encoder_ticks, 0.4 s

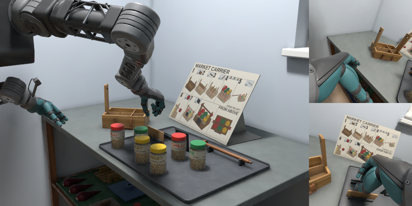R joints 42 86 -80 131 10 -51 114, 433 -333 112, 21 24 -95, 87 -48 8, 15, tips 15 32 124, 24 62 126, 6 62 125, -10 40 66. L joints -2 16 -90 122 -51 -98 140, 193 -81 84, 40 -56 -72, -71 -69 15, 96, tips 15 12 123, 21 -106 124, 4 -106 125, -13 -107 122. Torso joints 430. Base. Camera -543 -1120 474, 76 60 -25, 62 -78 0
2530,3028,1136,3542,2160,1465,3349,15,15,32,124,24,62,126,6,62,125,-10,40,66,2024,2232,1027,3439,1470,931,3646,96,15,12,123,21,-106,124,4,-106,125,-13,-107,122,430,0,0,2048

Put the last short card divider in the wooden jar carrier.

2504,3138,1128,3486,2185,1718,3216,15,15,32,124,24,62,126,6,62,125,-10,40,66,2024,2232,1027,3439,1469,930,3646,96,15,12,123,21,-106,124,4,-106,125,-13,-107,122,430,0,0,2048
